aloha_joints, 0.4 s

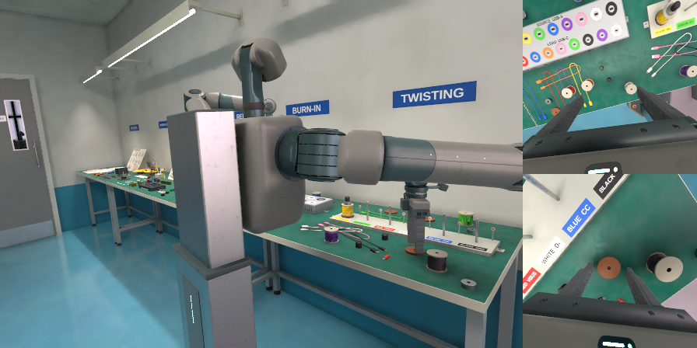R joints 82 44 -94 115 -100 83 -61, 533 -203 29, 0 0 -100, -72 -69 0, 77. L joints -9 118 16 121 117 -80 35, 430 448 283, 0 0 -100, 0 -100 0, 128. Torso joints 668. Base. Camera -416 -718 456, 55 82 -16, 82 -56 -6
[-0.161, 2.061, 0.276, 2.106, 2.035, -1.403, 0.605, 1.00, 1.428, 0.762, -1.649, 2.013, -1.745, 1.454, -1.072, 0.61, 0.668, 0.000, 0.000, 0.000]

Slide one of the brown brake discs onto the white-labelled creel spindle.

[-0.161, 2.061, 0.276, 2.106, 2.035, -1.403, 0.606, 1.00, 1.405, 0.759, -1.658, 2.005, -1.772, 1.437, -1.073, 0.61, 0.668, 0.000, 0.000, 0.000]
